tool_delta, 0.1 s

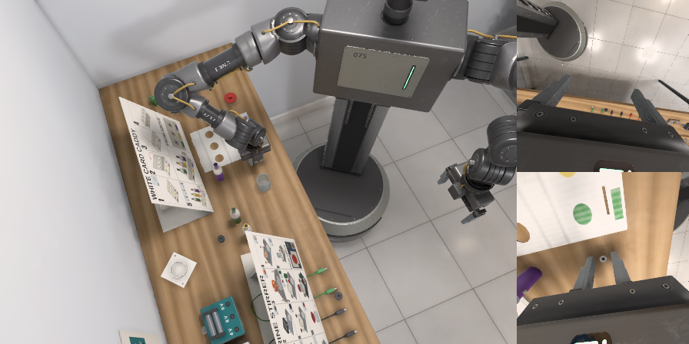R -89 1315 655, 0 100 0, 93 0 37, 30. L 465 1011 368, 0 100 0, 33 0 -95, 110. Base. Camera 1338, -5 91 42, 100 6 0

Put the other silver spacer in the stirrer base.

R500500509500500500500 L500500500
